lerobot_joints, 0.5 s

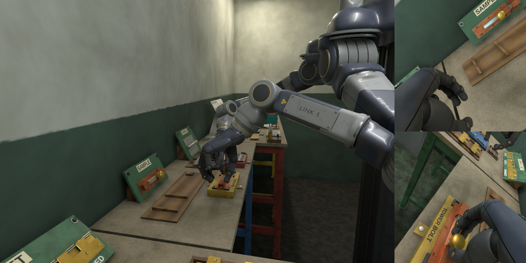R joints 40 66 -101 95 88 -52 -40, 402 -22 888, -1 0 -100, 1 100 0, 17, tips 16 29 124, 24 60 125, 6 62 125, -10 42 56, -22 42 51. L joints 100 53 -99 131 39 -75 28, 374 279 961, 0 -1 -100, -100 0 0, 25, tips 15 -26 125, 24 -67 125, 7 -66 125, -10 -41 66, -21 -39 60. Torso joints 623. Base. Camera 258 921 1192, 26 -95 -17, -97 -26 -1
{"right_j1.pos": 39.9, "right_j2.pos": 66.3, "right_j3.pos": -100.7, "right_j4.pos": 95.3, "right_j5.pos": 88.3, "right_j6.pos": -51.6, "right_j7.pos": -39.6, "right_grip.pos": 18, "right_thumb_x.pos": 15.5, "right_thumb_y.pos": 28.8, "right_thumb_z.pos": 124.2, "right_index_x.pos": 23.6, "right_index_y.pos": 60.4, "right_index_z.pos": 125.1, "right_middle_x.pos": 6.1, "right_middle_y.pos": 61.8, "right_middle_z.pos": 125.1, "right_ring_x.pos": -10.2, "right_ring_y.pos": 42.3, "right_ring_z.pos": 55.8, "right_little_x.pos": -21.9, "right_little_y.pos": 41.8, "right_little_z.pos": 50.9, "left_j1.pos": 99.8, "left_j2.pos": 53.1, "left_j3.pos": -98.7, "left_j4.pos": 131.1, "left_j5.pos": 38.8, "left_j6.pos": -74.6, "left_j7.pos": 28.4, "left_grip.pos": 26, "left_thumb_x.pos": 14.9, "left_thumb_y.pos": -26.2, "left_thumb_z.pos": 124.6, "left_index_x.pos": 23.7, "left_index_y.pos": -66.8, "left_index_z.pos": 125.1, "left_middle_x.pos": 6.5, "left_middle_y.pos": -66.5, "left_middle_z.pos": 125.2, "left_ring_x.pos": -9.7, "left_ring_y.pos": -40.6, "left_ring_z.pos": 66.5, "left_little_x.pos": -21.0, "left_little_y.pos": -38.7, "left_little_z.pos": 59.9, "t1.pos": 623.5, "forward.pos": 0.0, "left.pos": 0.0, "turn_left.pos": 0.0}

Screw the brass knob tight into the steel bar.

{"right_j1.pos": 45.8, "right_j2.pos": 51.9, "right_j3.pos": -102.3, "right_j4.pos": 110.9, "right_j5.pos": 33.5, "right_j6.pos": -60.6, "right_j7.pos": 29.2, "right_grip.pos": 2, "right_thumb_x.pos": 17.5, "right_thumb_y.pos": 52.4, "right_thumb_z.pos": 116.2, "right_index_x.pos": 21.6, "right_index_y.pos": 49.8, "right_index_z.pos": 121.5, "right_middle_x.pos": 5.6, "right_middle_y.pos": 50.2, "right_middle_z.pos": 120.1, "right_ring_x.pos": -10.2, "right_ring_y.pos": 43.3, "right_ring_z.pos": 55.5, "right_little_x.pos": -21.3, "right_little_y.pos": 41.2, "right_little_z.pos": 51.4, "left_j1.pos": 99.6, "left_j2.pos": 53.2, "left_j3.pos": -98.5, "left_j4.pos": 131.1, "left_j5.pos": 38.8, "left_j6.pos": -74.7, "left_j7.pos": 28.5, "left_grip.pos": 26, "left_thumb_x.pos": 15.0, "left_thumb_y.pos": -25.5, "left_thumb_z.pos": 124.6, "left_index_x.pos": 23.7, "left_index_y.pos": -66.9, "left_index_z.pos": 125.0, "left_middle_x.pos": 7.3, "left_middle_y.pos": -66.3, "left_middle_z.pos": 125.1, "left_ring_x.pos": -9.7, "left_ring_y.pos": -40.6, "left_ring_z.pos": 66.5, "left_little_x.pos": -20.8, "left_little_y.pos": -38.6, "left_little_z.pos": 59.9, "t1.pos": 623.1, "forward.pos": 0.0, "left.pos": -0.1, "turn_left.pos": 0.0}
